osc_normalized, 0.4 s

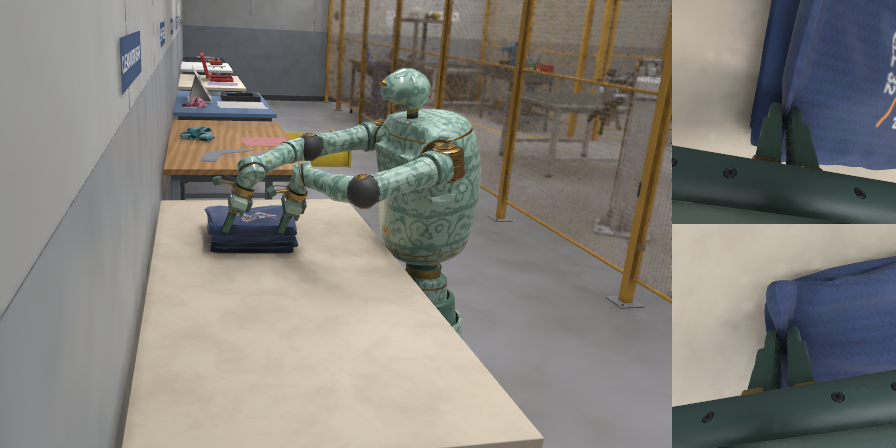R 697 -41 89, 35 -15 -93, -15 -98 10, 8. L 523 -9 87, 23 -32 -92, -15 -95 29, 6. Base. Camera 1030 1936 741, -32 -90 -30, -95 32 5

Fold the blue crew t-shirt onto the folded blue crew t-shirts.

[0.003, 0.000, -0.012, 0.000, 0.000, 0.000, 0.85, 0.000, 0.002, -0.015, 0.000, 0.000, 0.000, 0.92, 0.000, 0.000, 0.000]
